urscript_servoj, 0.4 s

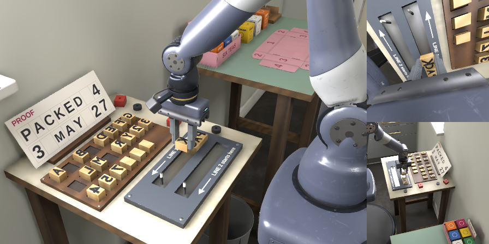R joints -7 27 111 1 42 -83, 400 42 58, 0 1 -100, 100 -1 0, 33. Torso joints 459. Base. Camera 37 655 607, 42 -71 -57, -86 -50 -1
servoj([-0.1191, 0.4763, 1.9351, 0.0097, 0.7277, -1.4516])
rq_move(179)
set_torso([0.459])
set_base([0.000, 0.000, 0.0000])

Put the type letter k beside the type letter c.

servoj([-0.0974, 0.5192, 1.9610, 0.0015, 0.6662, -1.4760])
rq_move(197)
set_base([0.000, 0.000, 0.0002])
